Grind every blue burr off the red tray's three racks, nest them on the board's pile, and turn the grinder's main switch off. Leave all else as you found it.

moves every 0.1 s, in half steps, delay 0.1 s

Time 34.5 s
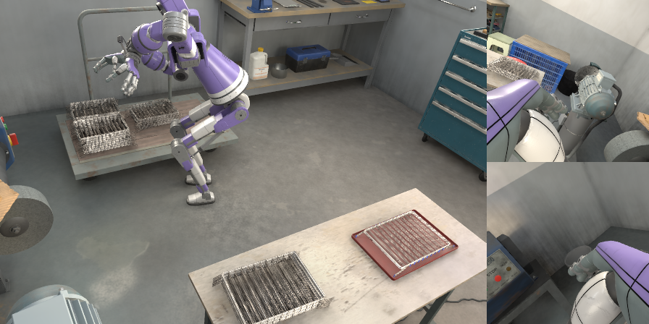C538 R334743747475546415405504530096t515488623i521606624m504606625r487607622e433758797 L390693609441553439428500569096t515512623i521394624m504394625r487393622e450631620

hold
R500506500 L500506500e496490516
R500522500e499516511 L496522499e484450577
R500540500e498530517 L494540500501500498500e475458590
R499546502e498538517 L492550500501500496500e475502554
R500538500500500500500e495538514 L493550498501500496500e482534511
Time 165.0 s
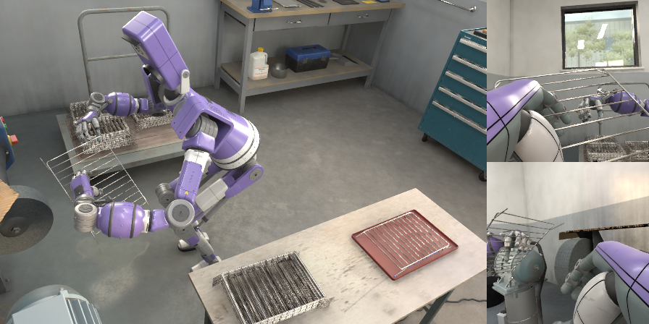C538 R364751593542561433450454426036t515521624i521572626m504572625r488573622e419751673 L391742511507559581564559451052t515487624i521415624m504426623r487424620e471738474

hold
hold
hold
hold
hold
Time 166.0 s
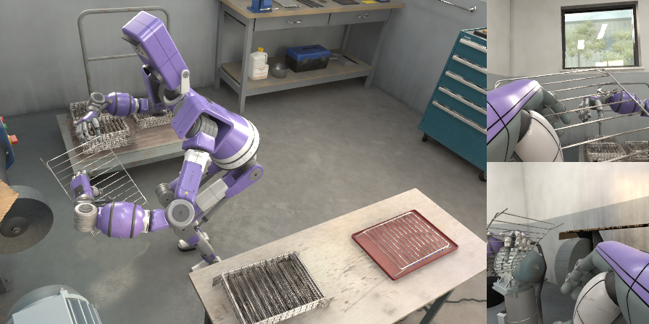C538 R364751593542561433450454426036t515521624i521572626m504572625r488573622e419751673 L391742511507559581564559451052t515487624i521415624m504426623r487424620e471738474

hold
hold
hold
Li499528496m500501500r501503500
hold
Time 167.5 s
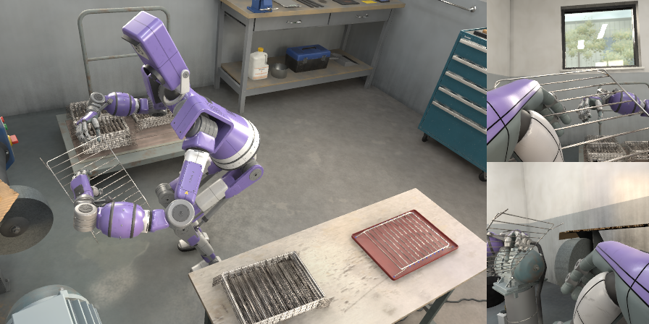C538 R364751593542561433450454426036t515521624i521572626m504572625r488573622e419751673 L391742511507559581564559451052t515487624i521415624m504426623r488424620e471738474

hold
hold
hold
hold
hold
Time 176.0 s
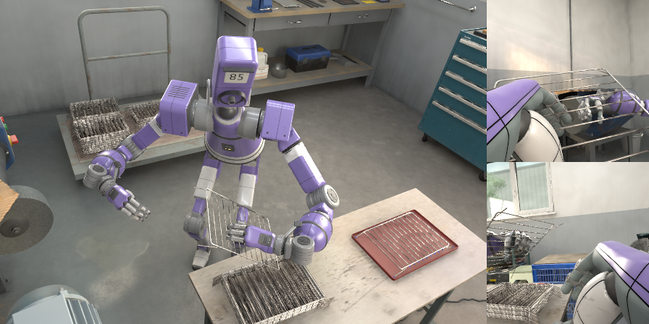C538 R440751490579561494529454416036t515521624i521572626m504572625r488573622e408751582 L521742462440559554578559522052t515487624i521416624m504425624r488424620e598738504

hold
hold
hold
hold
hold
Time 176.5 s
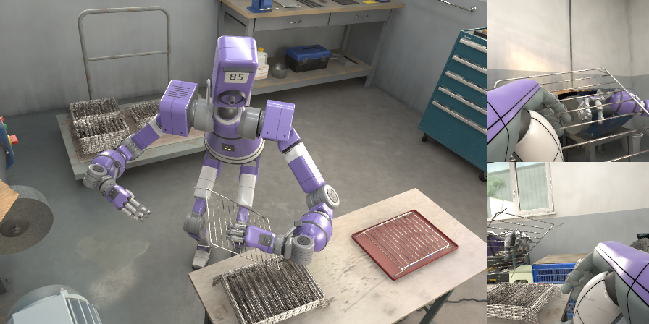C538 R440751490579561494529454416036t515521624i521572626m504572625r488573622e408751582 L521742462440559554578559522052t515487624i521416624m504425624r488424620e598738504

hold
hold
hold
hold
hold
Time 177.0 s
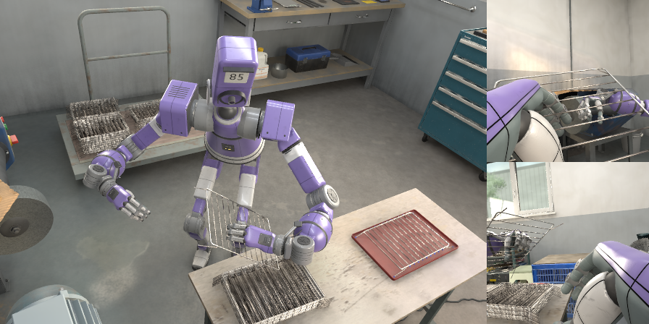C538 R440751490579561494529454416036t515521624i521572626m504572625r488573622e408751582 L521742462440559554578559522052t515487624i521416624m504425624r488424620e598738504

hold
hold
hold
L511508495498496492500
L522520490496494485500
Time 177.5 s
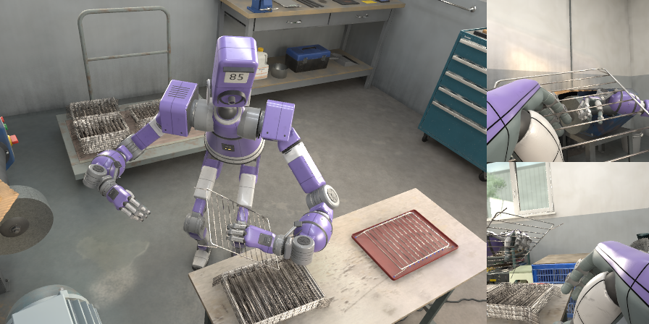C538 R440751490579561494529454416036t515521624i521572626m504572625r488573622e408751582 L521742462440559554578559522052t515487624i521416624m504425624r488424620e598738504

L537532484492490477500
L544540480490488470500
L552544478488484464500
L554548477488484462500t504465493r500502500
L555552475488484462500
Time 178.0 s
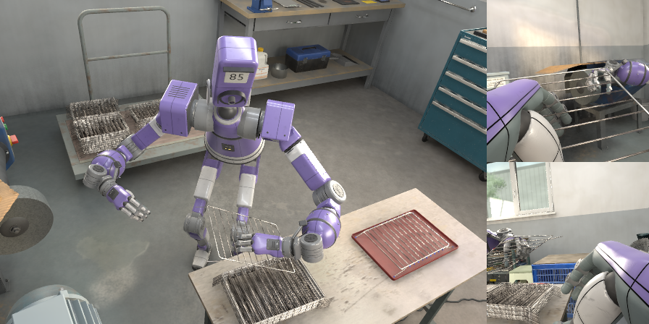C538 R440751490579561494529454416036t515521624i521572626m504572625r488573622e408751582 L531750457450574544586543526052t515487624i521416624m504425624r488424620e605733506

L553550475488484464500
L555550475488484462500
L553550475488484462500
L548546477489484466500
L544542480489486468500
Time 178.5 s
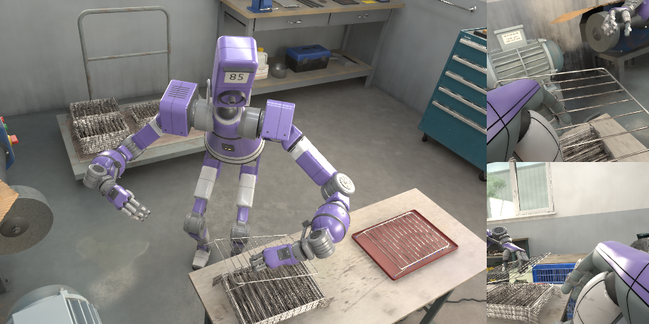C538 R440751490579561494529454416036t515521624i521572626m504572625r488573622e408751582 L546765451473591530592516536052t516487624i521416624m504425624r488424620e611727509

L535534484491490475500
L525524487493492481500
hold
L504502499
hold
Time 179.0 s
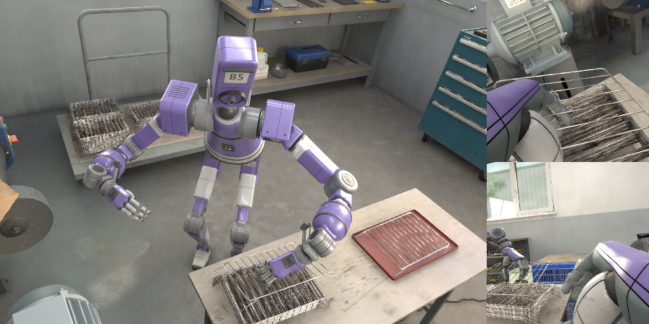C538 R440751490579561494529454416036t515521624i521572626m504572625r488573622e408751582 L554773446489597522590501543052t516487624i521416624m504425624r488424620e613725510

hold
hold
hold
hold
hold
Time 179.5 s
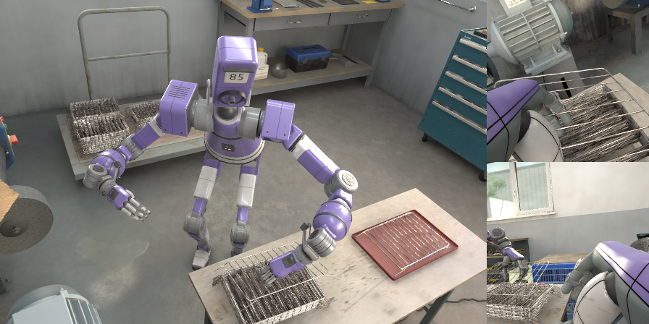C538 R440751490579561494529454416036t515521624i521572626m504572625r488573622e408751582 L554773446489597522590501543052t516487624i521416624m504425624r488424620e613724510

hold
hold
hold
hold
hold
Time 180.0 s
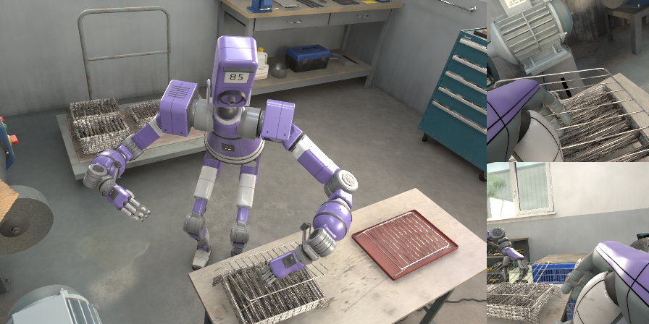C538 R440751490579561494529454416036t515521624i521572626m504572625r488573622e408751582 L554773446489597522590501543052t516487624i521416624m504425624r488424620e613724510

Lt503465493i499528496r501503500
hold
hold
hold
hold
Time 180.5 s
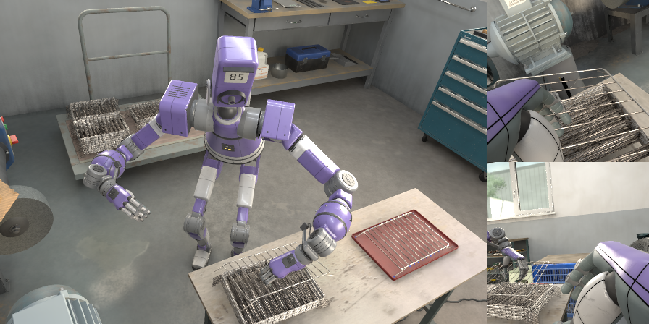C538 R440751490579561494529454416036t515521624i521572626m504572625r488573622e408751582 L554773446489597522590501543052t516487624i521416624m504425624r488424620e613724510

hold
hold
hold
hold
hold
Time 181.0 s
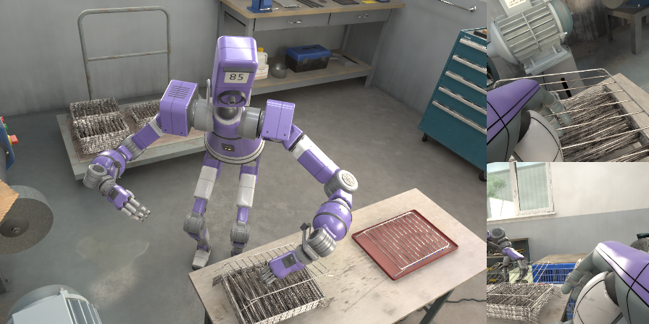C538 R440751490579561494529454416036t515521624i521572626m504572625r488573622e408751582 L554773446489597522590501543052t516487624i521416624m504425624r488424620e613724510

hold
hold
hold
hold
hold
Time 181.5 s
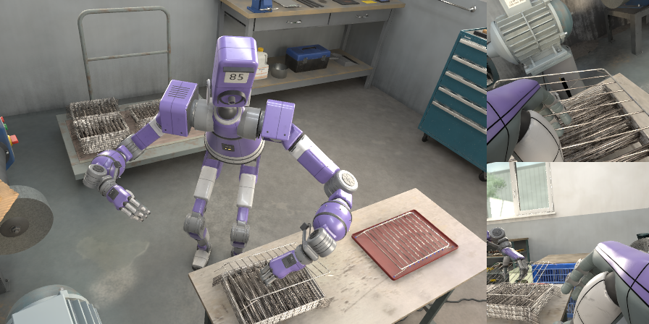C538 R440751490579561494529454416036t515521624i521572626m504572625r488573622e408751582 L554773446489597522590501543052t516487624i521416624m504425624r488424620e613724510

hold
hold
hold
hold
hold
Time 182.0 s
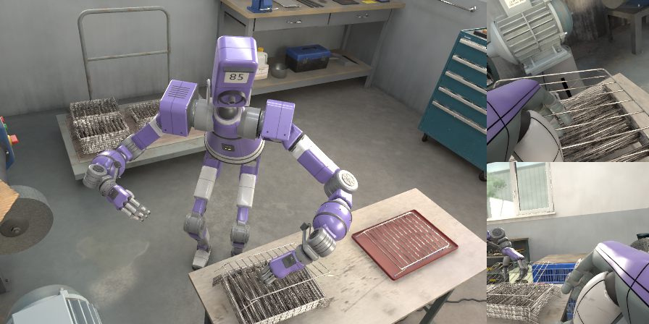C538 R440751490579561494529454416036t515521624i521572626m504572625r488573622e408751582 L554773446489597522590501543052t516487624i521416624m504425624r488424620e613724510

hold
hold
hold
hold
hold
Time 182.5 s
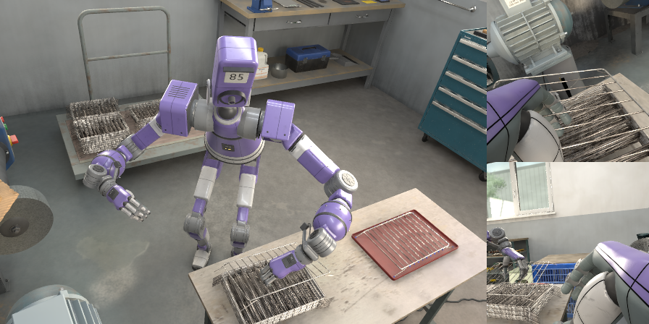C538 R440751490579561494529454416036t515521624i521572626m504572625r488573622e408751582 L554773446489597522590501543052t516487624i521416624m504425624r488424620e613724510

hold
hold
hold
hold
hold
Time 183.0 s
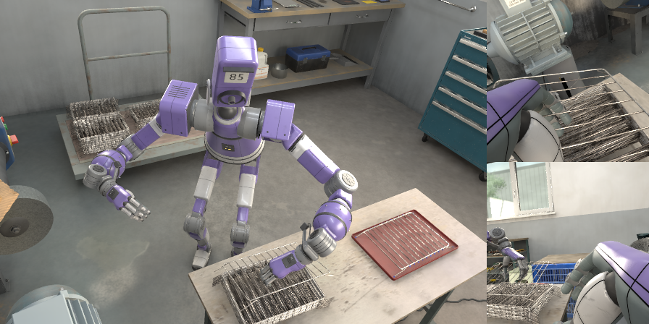C538 R440751490579561494529454416036t515521624i521572626m504572625r488573622e408751582 L554773446489597522590501543052t516487624i521416624m504425624r488424620e613724510

Lt502465493
hold
hold
hold
hold
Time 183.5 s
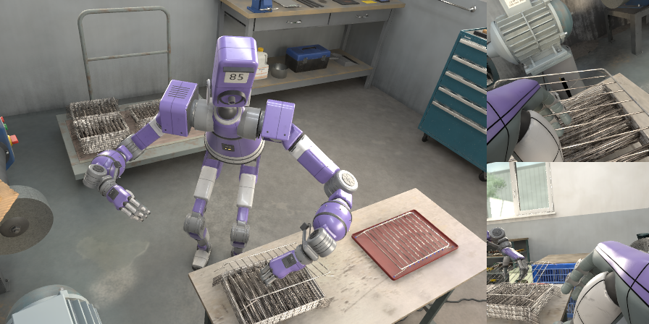C538 R440751490579561494529454416036t515521624i521572626m504572625r488573622e408751582 L554773446489597522590501543052t515487624i521416624m504425624r488424620e613724510

hold
hold
hold
hold
hold
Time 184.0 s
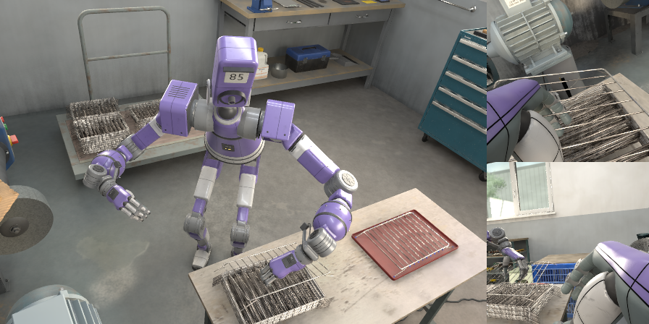C538 R440751490579561494529454416036t515521624i521572626m504572625r488573622e408751582 L554773446489597522590501543052t515487624i521416624m504425624r488424620e613724510

hold
hold
hold
hold
hold
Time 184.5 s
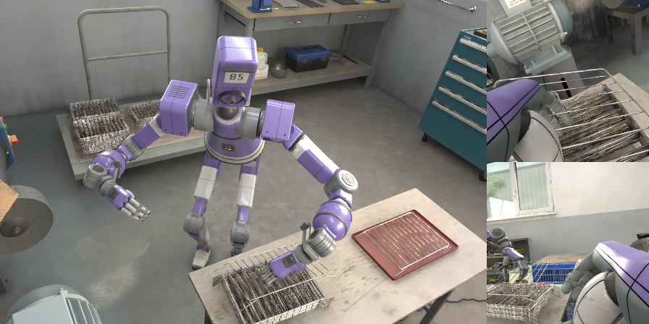C538 R440751490579561494529454416036t515521624i521572626m504572625r488573622e408751582 L554773446489597522590501543052t515487624i521416624m504425624r488424620e613724510

hold
hold
hold
hold
hold
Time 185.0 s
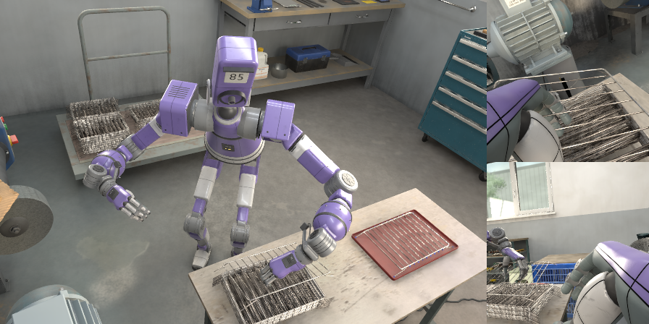C538 R440751490579561494529454416036t515521624i521572626m504572625r488573622e408751582 L554773446489597522590501543052t515487624i521416624m504425624r488424620e613724510

hold
hold
hold
hold
hold
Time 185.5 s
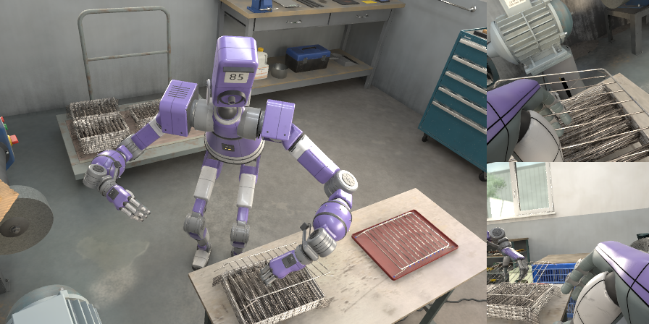C538 R440751490579561494529454416036t515521624i521572626m504572625r488573622e408751582 L554773446489597522590501543052t515487624i521416624m504425624r488424620e613724510

hold
hold
hold
hold
hold
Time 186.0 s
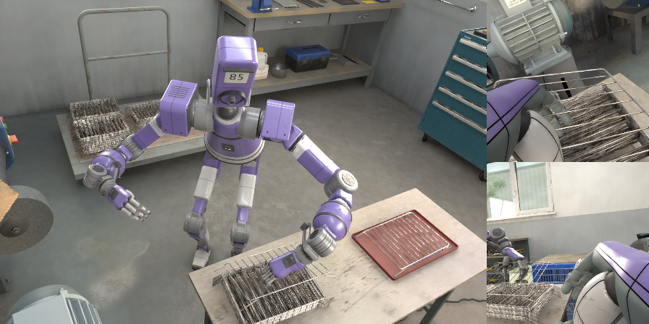C538 R440751490579561494529454416036t515521624i521572626m504572625r488573622e408751582 L554773446489597522590501543052t515487624i521416624m504425624r488424620e613724510

hold
hold
hold
hold
hold
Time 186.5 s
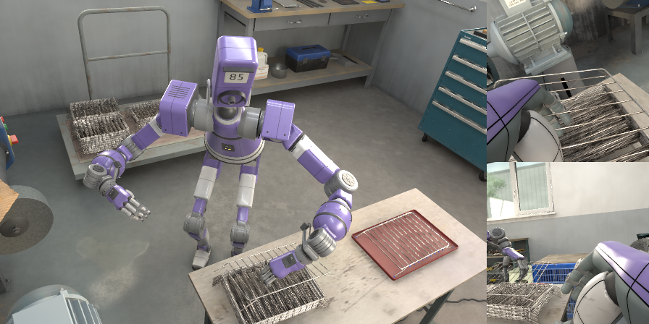C538 R440751490579561494529454416036t515521624i521572626m504572625r488573622e408751582 L554773446489597522590501543052t515487624i521416624m504425624r488424620e613724510

hold
hold
hold
hold
hold
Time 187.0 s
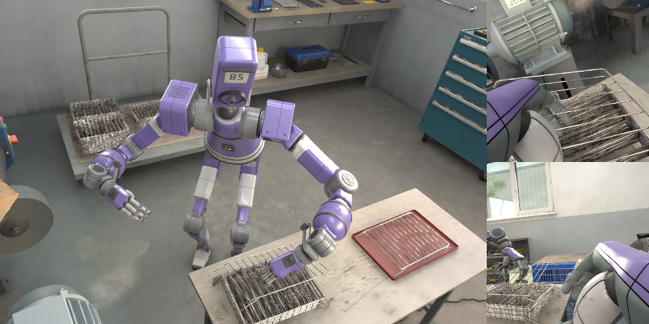C538 R440751490579561494529454416036t515521624i521572626m504572625r488573622e408751582 L554773446489597522590501543052t515487624i521416624m504425624r488424620e613724510

Lm501502499r499504500
hold
L498510499502500499500
L494526500502502499500m500501500r500501500
L492536500504502499500
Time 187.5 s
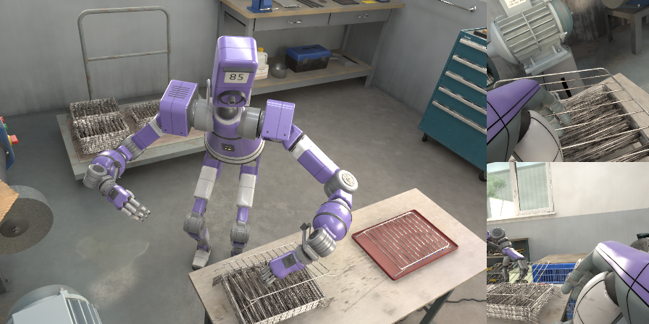C538 R440751490579561494529454416036t515521624i521572626m504572625r488573622e408751582 L554773446489597522590501543052t515487624i521416624m505426623r487424620e613725510

L494536500
L498530499t503465493m500501500r500504500
L499524498
L501516496
L501510496
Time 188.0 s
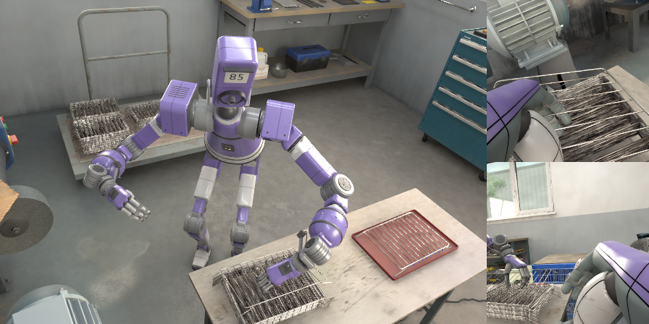C538 R440751490579561494529454416036t515521624i521572626m504572625r488573622e408751582 L553781446490597524591499542052t515487624i521416624m505426623r488424620e610728509

L502504493r500502500
L504502491t503466494i499525497
Lt501484499i499513500m500501500r500501500
L503500495t500501500i500501500m500499500r500501500
Li500499500r500499500
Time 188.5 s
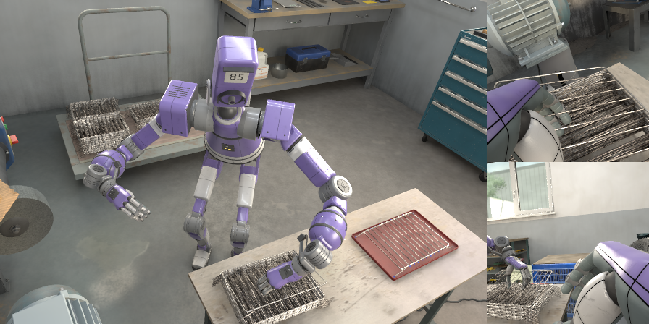C538 R440751490579561494529454416036t515521624i521572626m504572625r488573622e408751582 L553783445489597524591499542052t516488624i521415624m505425624r487424621e609729508

L500500500t500499500m500498500
Lt500498500m500499500
Lr500499500
hold
Lt500497500i500502500
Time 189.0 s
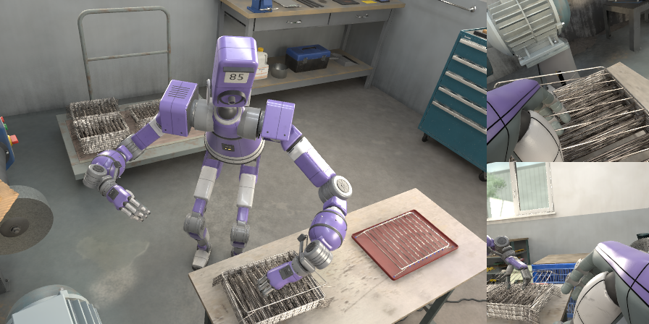C538 R440751490579561494529454416036t515521624i521572626m504572625r488573622e408751582 L554783444490597524591499542058t516491624i521413624m505424624r487422621e609729508

hold
Lt500496500i500503501
hold
hold
Lt500495500i500504500r501500500
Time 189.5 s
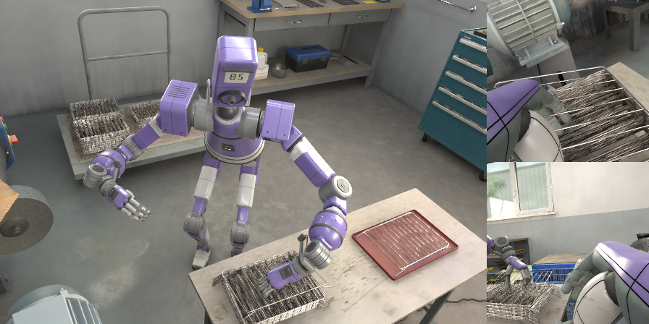C538 R440751490579561494529454416036t515521624i521572626m504572625r488573622e408751582 L554783444490597524591499542058t516491624i521412625m505424624r487422621e609729508

hold
hold
Lt500496500i500502500m500498500r500499500
L501498498t500495500i500504500m500499500r499500500
Lt499498500i500501500m500497500r500497500
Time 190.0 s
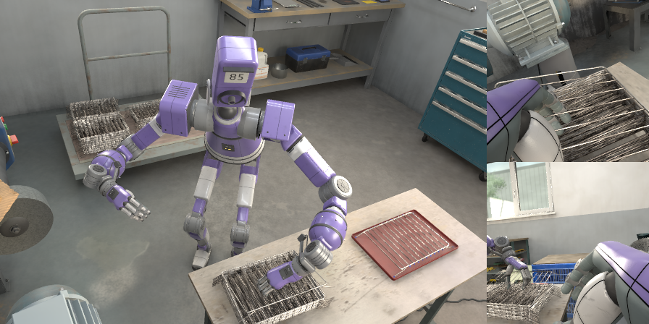C538 R440751490579561494529454416036t515521624i521572626m504572625r488573622e408751582 L554783444489597524591499542057t516491624i521413624m505424624r488422621e609729508

L501500496t499496500i500503500m500501500r500499500
L501500496t499500500i500499500m500494500r500494500
L503500495t500497501i500504501m500496501r500497501
L503500495t500503501i500498501m500491501r500493501
L502500493t500500501i500503501m500498501r500499501
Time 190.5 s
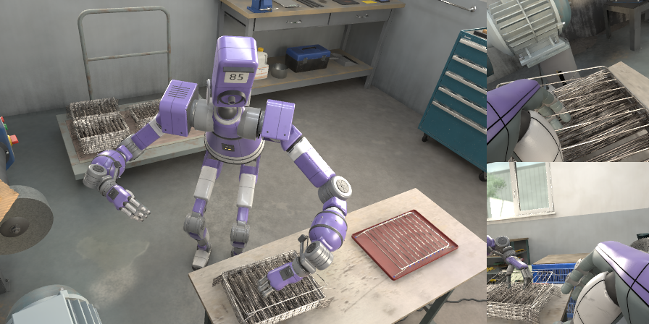C538 R440751490579561494529454416036t515521624i521572626m504572625r488573622e408751582 L554784444490597524591499542061t515491624i521412624m504418624r488416621e608729508

L502500493t500504500i500497501m500494501r500495500
L503500495t500502500i500500501m500498501r500498500
L501500496t499507500i500494500m500493500r500493500
Lt500506500i500495500
Lt500505500i500495500
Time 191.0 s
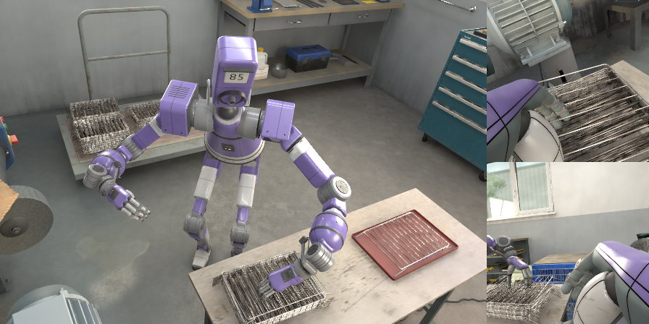C538 R440751490579561494529454416036t515521624i521572626m504572625r488573622e408751582 L555784442490597524591499542074t515498625i521407626m504411626r488410622e607730507

L502500499i500499500m500497500r500497500
L502496499m500497500r500497500
L500492500t500501500i500500499m500496500r500496500
L500478500
L500464500
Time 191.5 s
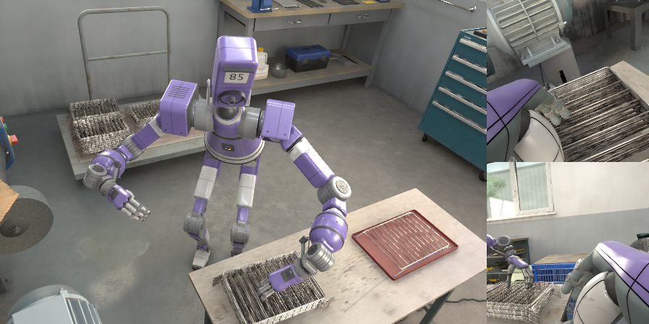C538 R440751490579561494529454416036t515521624i521572626m504572625r488573622e408751582 L555783442490597524591499542084t514503624i521404626m504404625r488404622e607729507

L500452500i500499500
L501448502
L500452500
L500462500
L500476500
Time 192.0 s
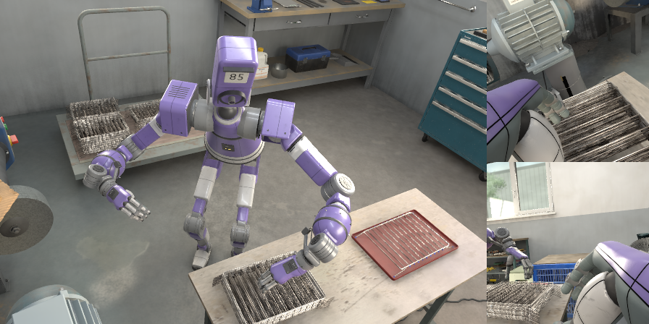C538 R440751490579561494529454416036t515521624i521572626m504572625r488573622e408751582 L555772442490597523591499543086t514504624i521402625m504403625r488402622e610725506

hold
L500498500
hold
hold
hold
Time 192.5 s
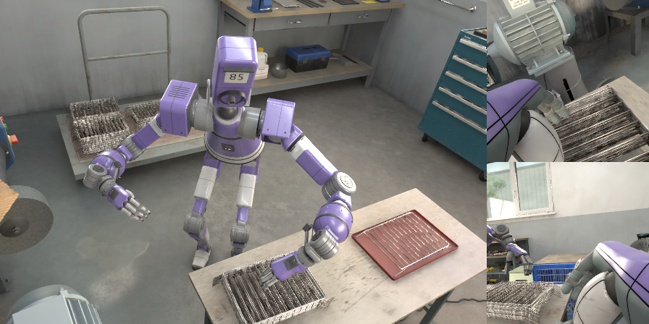C538 R440751490579561494529454416036t515521624i521572626m504572625r488573622e408751582 L555768442490597524591499542086t514504624i521402625m504403625r488402622e610724506

hold
L500502500
hold
hold
hold
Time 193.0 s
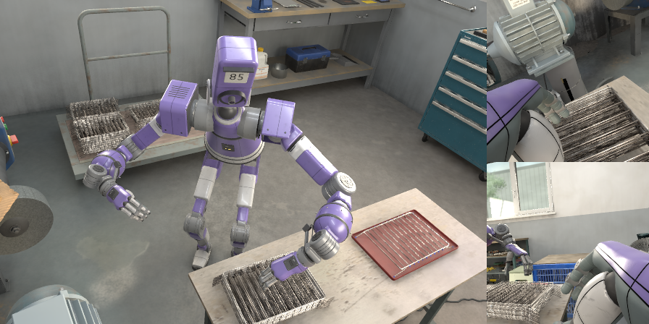C538 R440751490579561494529454416036t515521624i521572626m504572625r488573622e408751582 L555769442490597524591499542086t514504624i521402625m504403625r488402622e610724506

hold
hold
hold
hold
hold
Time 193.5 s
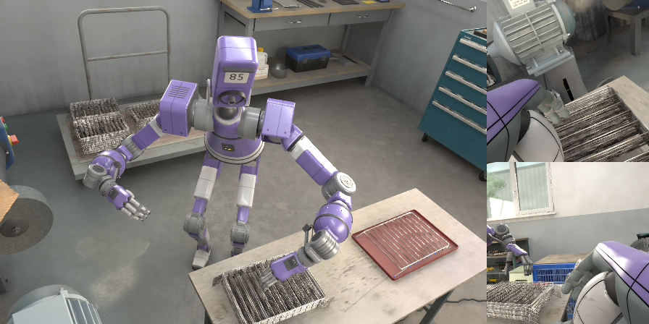C538 R440751490579561494529454416036t515521624i521572626m504572625r488573622e408751582 L555769442490597524591499542086t514504624i521402625m504403625r488402622e610724506

hold
hold
hold
hold
hold
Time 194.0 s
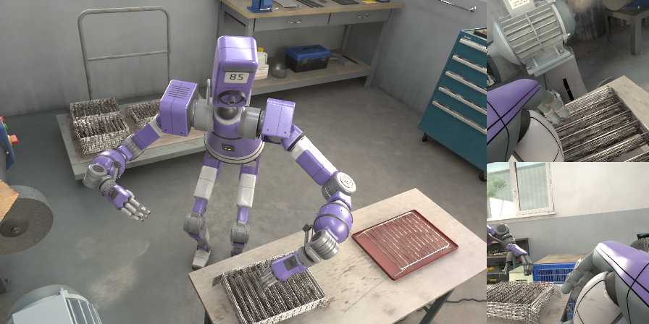C538 R440751490579561494529454416036t515521624i521572626m504572625r488573622e408751582 L555769442490597524591499542086t514504624i521402625m504403625r488402622e610724506

hold
hold
hold
hold
hold
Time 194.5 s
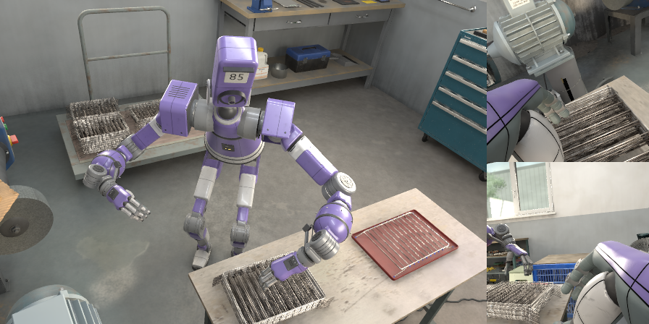C538 R440751490579561494529454416036t515521624i521572626m504572625r488573622e408751582 L555769442490597524591499542086t514504624i521402625m504403625r488402622e610724506

hold
hold
hold
hold
hold
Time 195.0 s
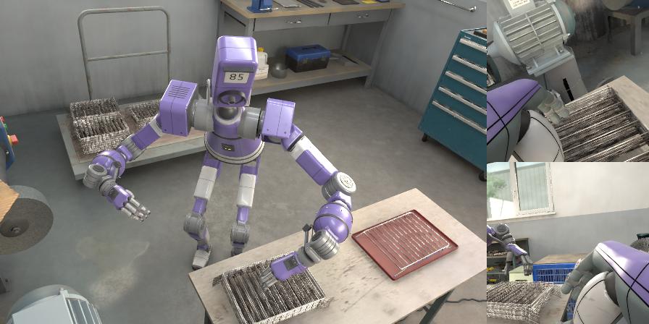C538 R440751490579561494529454416036t515521624i521572626m504572625r488573622e408751582 L555769442490597524591499542086t514504624i521402625m504403625r488402622e610724506

hold
hold
hold
hold
hold
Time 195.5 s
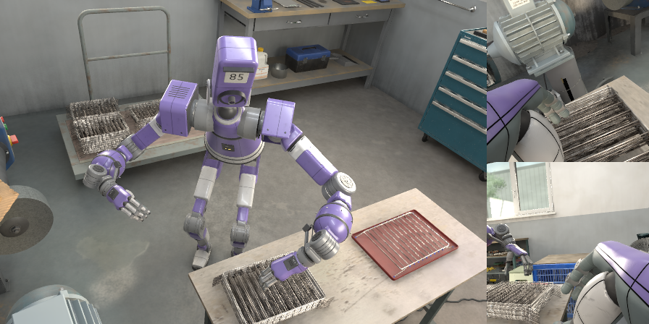C538 R440751490579561494529454416036t515521624i521572626m504572625r488573622e408751582 L555769442490597524591499542086t514504624i521402625m504403625r488402622e610724506

hold
hold
hold
hold
hold
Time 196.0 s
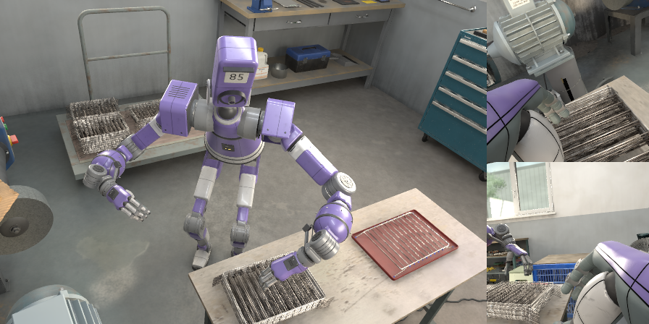C538 R440751490579561494529454416036t515521624i521572626m504572625r488573622e408751582 L555769442490597524591499542086t514504624i521402625m504403625r488402622e610724506

hold
hold
hold
hold
hold
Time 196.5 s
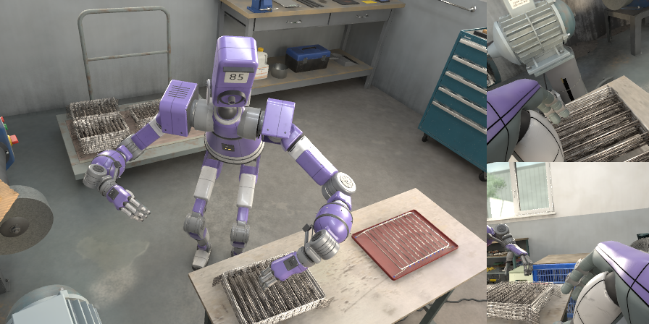C538 R440751490579561494529454416036t515521624i521572626m504572625r488573622e408751582 L555769442490597524591499542086t514504624i521402625m504403625r488402622e610724506

hold
hold
hold
hold
hold
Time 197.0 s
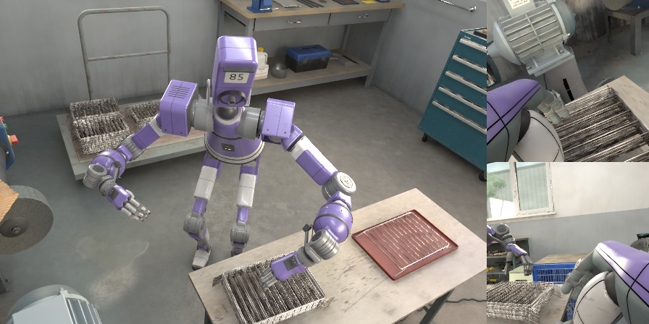C538 R440751490579561494529454416036t515521624i521572626m504572625r488573622e408751582 L555769442490597524591499542086t514504624i521402625m504403625r488402622e610724506

hold
hold
hold
hold
hold
